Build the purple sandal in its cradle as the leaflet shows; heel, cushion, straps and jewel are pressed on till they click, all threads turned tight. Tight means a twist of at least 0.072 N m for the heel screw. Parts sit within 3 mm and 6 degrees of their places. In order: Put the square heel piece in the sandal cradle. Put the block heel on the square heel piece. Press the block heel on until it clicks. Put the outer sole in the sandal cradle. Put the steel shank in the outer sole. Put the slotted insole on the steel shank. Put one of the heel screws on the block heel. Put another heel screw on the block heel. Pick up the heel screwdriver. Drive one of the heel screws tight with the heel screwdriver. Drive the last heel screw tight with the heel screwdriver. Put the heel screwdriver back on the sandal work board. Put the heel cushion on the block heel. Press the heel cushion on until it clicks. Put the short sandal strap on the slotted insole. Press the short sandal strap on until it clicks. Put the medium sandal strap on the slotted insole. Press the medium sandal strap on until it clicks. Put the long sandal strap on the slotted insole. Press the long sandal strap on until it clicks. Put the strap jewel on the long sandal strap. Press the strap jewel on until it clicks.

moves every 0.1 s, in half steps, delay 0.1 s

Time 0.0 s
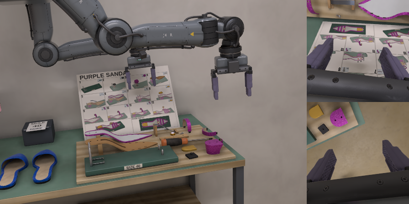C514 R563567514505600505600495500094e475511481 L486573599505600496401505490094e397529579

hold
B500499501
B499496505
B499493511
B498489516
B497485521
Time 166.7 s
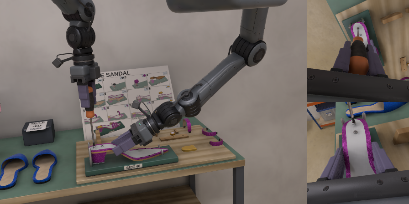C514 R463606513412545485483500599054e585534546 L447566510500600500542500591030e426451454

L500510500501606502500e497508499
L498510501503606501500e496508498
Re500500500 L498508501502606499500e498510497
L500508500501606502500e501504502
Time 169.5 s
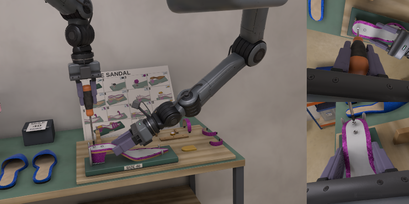C514 R463605513412545485483500598054e585534546 L447564510500600501592500539030e423461449

L502500499500388500500
L502500499500390500500e500520496
L503500501500388500500e501506502
L503500501500388500500e501500502
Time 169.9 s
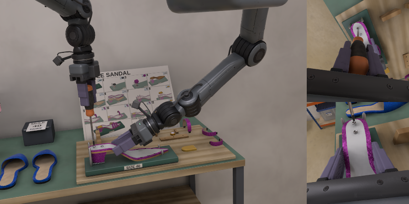C514 R463605513412545485483500598054e585534546 L447564509500600501531499595030e422467447

L503498501500388500500e501502502
L501498502500388500500e503496508
L501500502500388500500e501500502
L501498502500388500500e501498502
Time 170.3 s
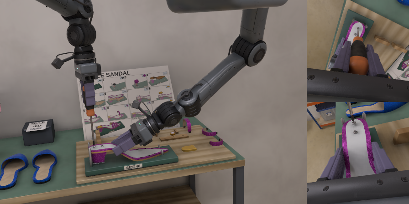C514 R463605513412545485483500598054e585534546 L448564509499600500448499585030e423467447

L501500502500388500500e501500502
L499500503500388500500e502492506
L500500500500388500500
L499498503500396500500e500504496
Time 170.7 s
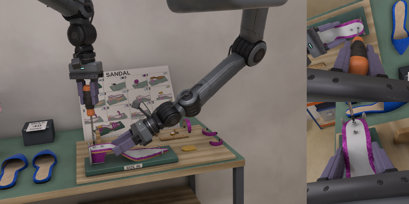C514 R463606513412545485483500598054e585534546 L448564510499600499401499516030e423466448

L500500500500436500500
L500500500500478500500
hold
hold
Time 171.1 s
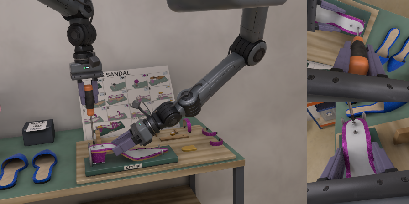C514 R463605513412545485483500598054e584533545 L448564510500600499406499466030e423467448

L500504500
L500508500
L500512500
L500510500500508500500
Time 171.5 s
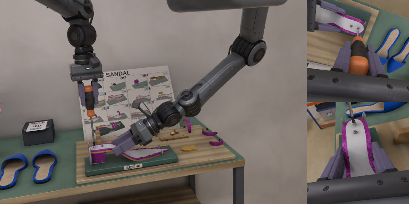C514 R463606513412545485483500598054e584533545 L448565510500600499406499466030e423468448

L500508500500546500500e500488504
L502508499500584500500e500478504
L501508497500602500500e502476506
L501508497500606500500e503478508
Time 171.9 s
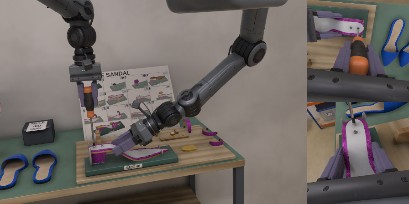C514 R463606513412545485483500598054e585534546 L448566510500600499400500498030e423466449

L501508497500606500500e504478510
L501508497500606500500e505476511
L501508497500608500500e504478510
L501508497501608502500e503476508
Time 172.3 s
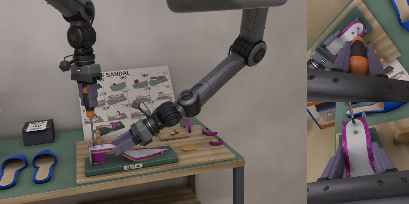C514 R463606513412545485483500598054e585534545 L448566510500600499430500571030e424460451

L499508498501606502500e507474512
L499508498500606500500e509474514
L499508498500606500500e507476512
L499508498501606502500e512474516
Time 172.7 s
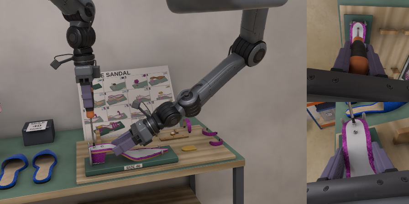C514 R463606513412545485483500598054e585534546 L447566510500600500503500600030e425454453

L500508500501608502500e504492507
L500508500501608502500e501504502
L498508501500606500500e500504500
L498508501500606500500e499508498
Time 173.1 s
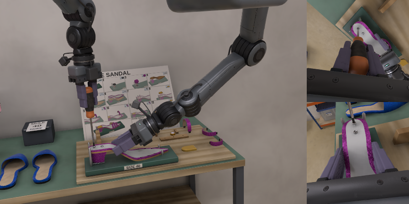C514 R463606513412545485483500598054e585534546 L447566510500600500575500567030e427450455

L500508500503606501500e500504500
L500506500503606501500e500502500
L501508502500606500500e498506501
L501508502500608500500e498510501
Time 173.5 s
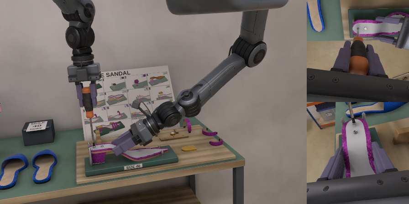C514 R463606513412545485483500599054e585534546 L447566510500600500600500493030e427450455

L501508502500606500500e504498507
L501506502502606499500e501502502
L503506501503606501500e501502502
L503506501503600501500e500508500
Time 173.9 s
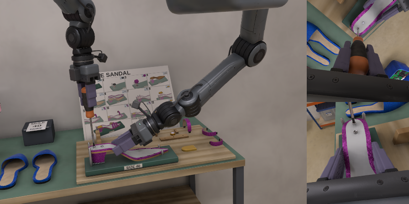C514 R463606513412545485483500599054e585534546 L447566510501600499563499423030e427450456

L501506502500562500500
L500506500502522499500
hold
hold
